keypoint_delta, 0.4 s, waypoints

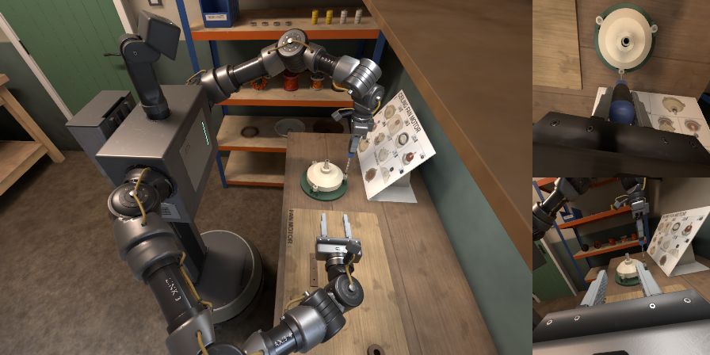R 170 618 409, 9 1 100, 100 0 -9, 50. L 297 611 722, 0 100 0, 21 0 98, 29. Base. Camera 1628, -3 73 68, 100 4 0

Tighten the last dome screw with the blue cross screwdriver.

R500500500 L500502500504500464493500535
